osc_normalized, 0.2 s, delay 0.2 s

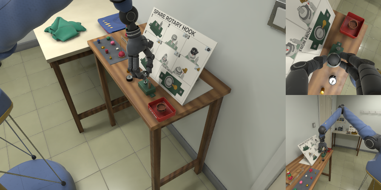R 464 -668 91, -12 -26 -96, -93 38 2, 34, tips 0 -29 177, 15 27 178, -15 28 178. Base. Camera -296 -925 738, 67 24 -70, 30 -95 -4

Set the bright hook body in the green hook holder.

[-0.015, -0.007, -0.067, 0.000, 0.000, 0.000, 0.76, 0.000, 0.000, 0.000, 0.000, 0.000, 0.000, 0.000, 0.000, 0.000, 0.000, 0.000, 0.000]
